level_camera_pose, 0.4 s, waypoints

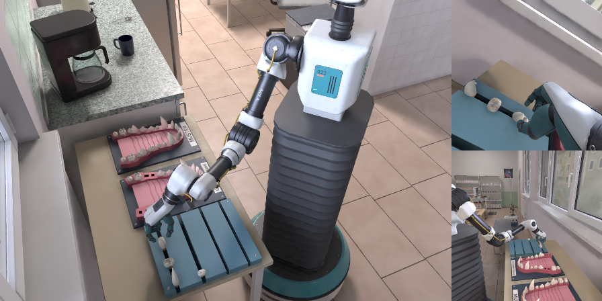R -212 1094 733, 5 98 -17, -92 -2 -38, 20, tips 15 23 124, 16 71 125, 6 44 74, -10 40 66, -21 39 59. Base. Camera 1145, 0 69 72, 100 0 0
R447773433505598483408498462020t500500500i500500500m500500500r500500500l500500500 B500500500

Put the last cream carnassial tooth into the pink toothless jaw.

R447775433505598483408498462020t500501500l499500500 B499500500
